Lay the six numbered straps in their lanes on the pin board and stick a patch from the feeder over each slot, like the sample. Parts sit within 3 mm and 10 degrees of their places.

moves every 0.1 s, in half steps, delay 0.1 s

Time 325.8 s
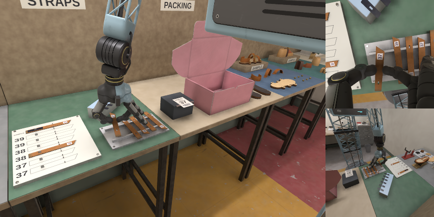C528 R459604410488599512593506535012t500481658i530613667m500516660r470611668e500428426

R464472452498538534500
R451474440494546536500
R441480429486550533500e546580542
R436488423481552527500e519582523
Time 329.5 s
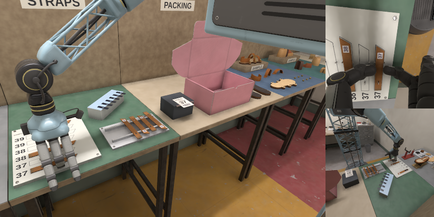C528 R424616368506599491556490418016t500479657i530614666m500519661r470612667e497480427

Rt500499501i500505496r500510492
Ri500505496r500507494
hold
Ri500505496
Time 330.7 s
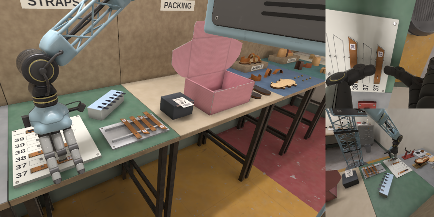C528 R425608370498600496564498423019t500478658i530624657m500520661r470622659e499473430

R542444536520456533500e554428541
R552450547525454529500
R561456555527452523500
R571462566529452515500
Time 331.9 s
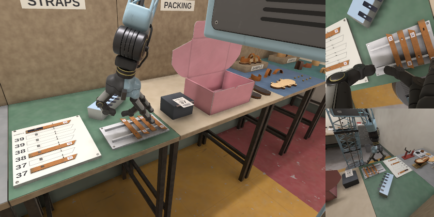C528 R467597410482597514595513528019t500478658i530625657m500520661r470622659e515424435

R525524531497474472500e413472432
R513520519495480476500e431488447
R507520512495482480500e440500453
R508520508497484484500e446504453
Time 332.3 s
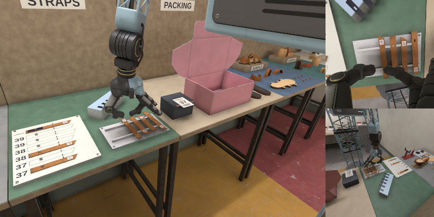C528 R471601415495599510590500543019t500478658i530625657m500520661r470622659e504421426

R508518508497484484500e458512466
R508520508495484484500e477520487
R508530506495486486500e496532510
R508536504495488488500e505546522
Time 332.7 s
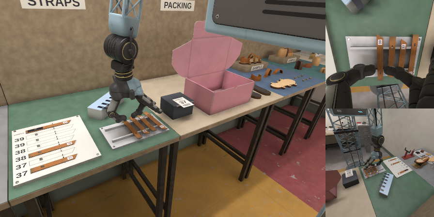C528 R472605417504600507584492553019t500478658i530625657m500520661r470622659e495423420

R504522502e505530516
hold
hold
R500500500
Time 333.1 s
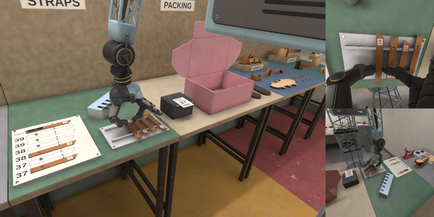C528 R473609417508599506582490557019t500478658i530625657m500520661r470622659e496429423

R500504502
R500518502
R500532500
R500534500
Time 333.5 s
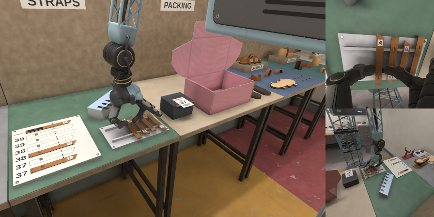C528 R473612418508599506582490557019t500478658i530625657m500520661r470622659e496430423

R498526502
R500512500500498500500
hold
hold
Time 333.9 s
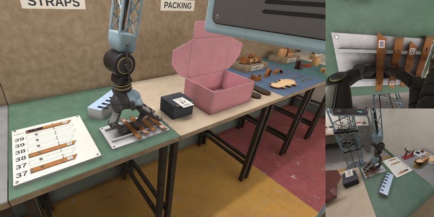C528 R473616418508599506581490557019t500478658i530625657m500520661r470622659e494435423

R500500500
Rt500502500m500497500r500502498
Rt500505500m500495500
Rt500502499i500497502m500496498r500501499
Rt500501500i500499500m500499500r500503497
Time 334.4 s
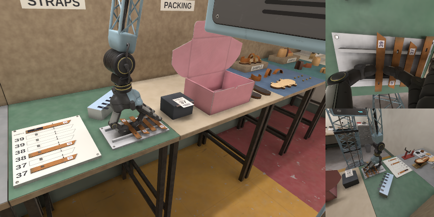C528 R473617418508599506581490558014t500480658i530625657m500517661r470621660e494436423

Rt500500499i500499501m500497498r500503498
Rt500501499i500496504r500500499
Ri500495504m500497499r500498502
Ri500492506r500494505
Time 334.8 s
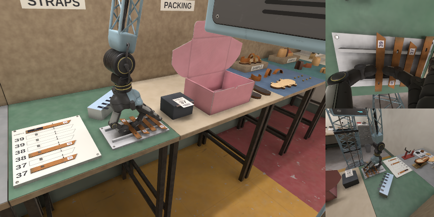C528 R473617418508599506581490558013t500480658i530622659m500516660r470621660e494435423

Ri500495504r500492506
Ri500494505r500496503
Ri500494504
R498494500502502500500i500496503
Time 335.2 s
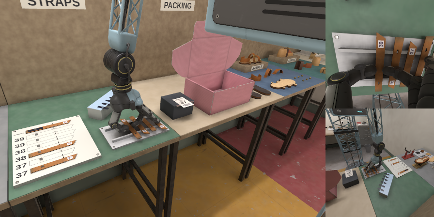C528 R473617418508599506581490557013t500480657i530615665m500516660r470611668e494435423

R494474500504506504500
R490458498506512510500t500502500i500499500
R488460495505514514500e497458482
R486472493503516514500e525476515
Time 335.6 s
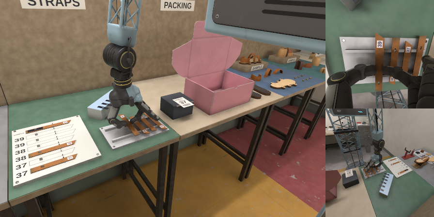C528 R471611417504600508585492552012t500480658i530611668m500515660r470612667e492430419

R488480497503516516500m500498499e550492542
R486480495505516516500
R482478493505518516500
R470474491505524522500
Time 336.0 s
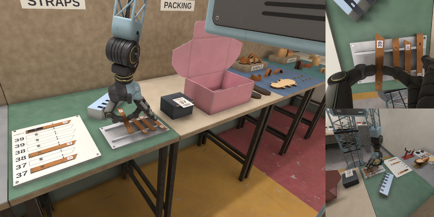C528 R468606416494599511591500542012t500481658i530610667m500515660r470612667e500426425

R457472486503532530500
R439468483502538534500
R419468478498542538500
R403474473494546538500
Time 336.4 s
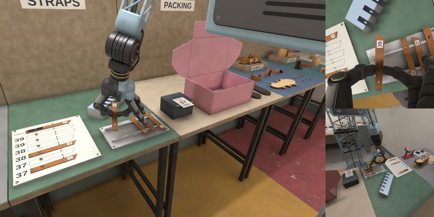C528 R458599413478596517596519518012t500481658i530610667m500515660r470612667e515431438

R397482475488548531500
R393492475485548523500
R389502471479548515500e476566497
R391512471476546507500e465566488
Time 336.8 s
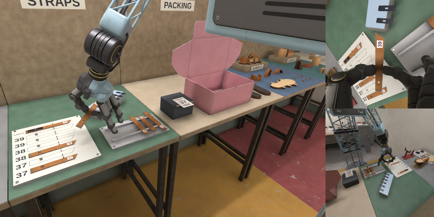C528 R435595408466592518591537481012t500481658i530610667m500515660r470612667e521444443

R401520477474546495500e469576488
R411526480473544487500e459578480
R423530482473542481500e448564467
R433532485475542477500e440566459
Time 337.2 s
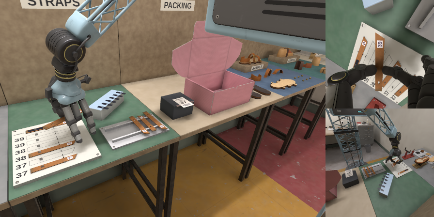C528 R415600403477597509580524445012t500481658i530610667m500515660r470612667e513460440

R447538487477540473500
R458544490477538471500
R468540494481532473500
R484542495489522479500e456552454
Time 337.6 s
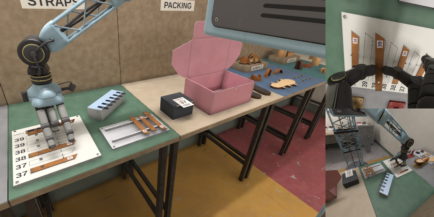C528 R404608401499600496562497422012t500481658i530610667m500515660r470612667e501475431

R492532498496512490500e471526469
Re487508487
R500502500500500500500
hold
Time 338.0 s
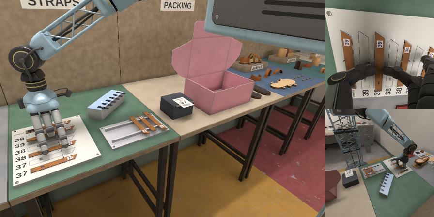C528 R402614400506599492556490418012t500481658i530610667m500515660r470612667e494483424

hold
R500500500500504500500
R498502500500506500500
R498504500
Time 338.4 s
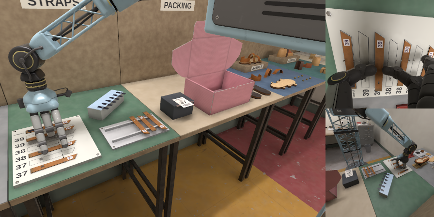C528 R402614400506599491554490417012t500481658i530610667m500515660r470612667e494483424

R500504500
R500506500
R500508500
R500508500
